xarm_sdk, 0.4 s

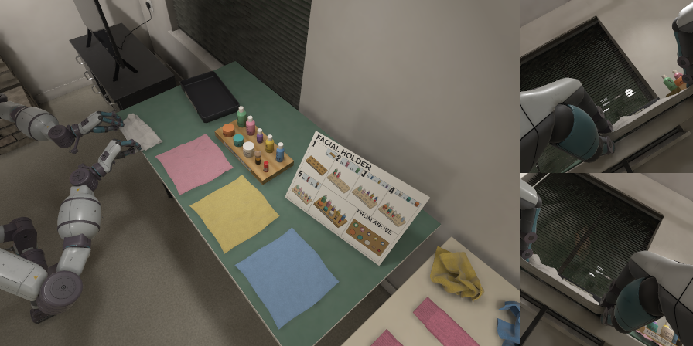R 779 -88 12, 84 14 -53, 52 10 85, 0, tips 17 52 153, 29 62 155, 5 64 154. L 782 99 12, 84 -14 -53, -52 9 -85, 0, tips 20 -48 154, 30 -64 155, 6 -63 155. Base. Camera 664 -1179 1054, 36 48 -80, 79 -61 -1
right.set_servo_cartesian([779.3, -88.1, 12.0, 122.0, 0.3, 99.8])
right.set_gripper_position(0)
right.move_thumb(17.0, 52.1, 153.0)
right.move_index(28.9, 61.9, 154.6)
right.move_middle(4.8, 64.2, 154.4)
left.set_servo_cartesian([782.4, 99.4, 11.6, -122.0, 0.3, -99.8])
left.set_gripper_position(0)
left.move_thumb(20.4, -47.9, 154.0)
left.move_index(30.3, -63.7, 155.3)
left.move_middle(5.9, -62.7, 154.7)
base.move(0.0, 0.0, 0.0)

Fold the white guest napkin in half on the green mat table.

right.set_servo_cartesian([781.4, -88.5, 24.4, 123.4, 0.2, 99.9])
right.move_thumb(23.9, 76.3, 143.6)
right.move_index(28.6, 45.1, 147.2)
right.move_middle(6.0, 56.7, 151.0)
left.set_servo_cartesian([784.0, 100.1, 24.1, -123.6, 0.5, -99.8])
left.move_thumb(23.1, -69.6, 146.9)
left.move_index(28.6, -48.5, 149.5)
left.move_middle(5.9, -56.7, 151.7)
base.move(-0.1, 0.1, 0.0)
